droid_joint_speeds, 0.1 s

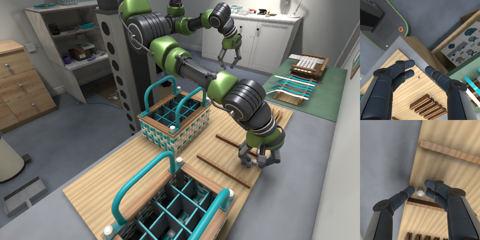R joints 4 34 46 26 -45 144, 720 -224 827, 1 7 -100, -94 -34 -3, 20, tips 0 -19 145, 12 17 146, -12 19 146. L joints -14 -16 125 -32 -84 -128, 397 200 915, 0 0 -100, 75 66 0, 21, tips 0 19 146, 12 -19 146, -12 -18 146. Torso joints 692. Base. Camera 758 -616 1273, -50 59 -64, 77 63 -3

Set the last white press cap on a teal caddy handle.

[0.02, 0.09, -0.17, 0.23, -0.06, -0.18, 0.83, 0.000, 0.000, 0.000, 0.000, 0.000, 0.000, 0.000, 0.000, 0.000, 0.00, 0.00, 0.00, 0.00, 0.00, 0.00, 0.84, 0.000, 0.000, 0.000, 0.000, 0.000, 0.000, 0.000, 0.000, 0.000, 0.000, 0.000, 0.000, 0.00]
